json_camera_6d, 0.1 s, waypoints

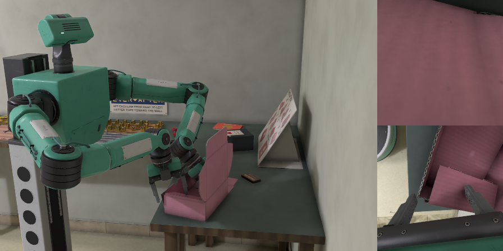R -57 236 1458, 23 92 31, 97 -26 4, 89. L 110 238 1621, 66 75 -5, 38 -27 88, 3. Base. Camera 714, -1 -96 -29
{"right": {"position": [-0.057, 0.236, 1.458], "rotation": [-0.113, -0.290, 0.950, 0.966, -0.256, 0.037], "gripper": 0.089}, "left": {"position": [0.110, 0.238, 1.621], "rotation": [-0.648, 0.605, 0.463, 0.378, -0.273, 0.885], "gripper": 0.003}, "base": [0.000, 0.000, 0.000]}

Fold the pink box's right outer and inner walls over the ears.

{"right": {"position": [-0.060, 0.235, 1.465], "rotation": [-0.035, -0.305, 0.952, 0.977, -0.212, -0.032], "gripper": 0.089}, "left": {"position": [0.110, 0.255, 1.626], "rotation": [-0.669, 0.585, 0.459, 0.366, -0.278, 0.888], "gripper": 0.000}, "base": [0.000, 0.000, 0.000]}
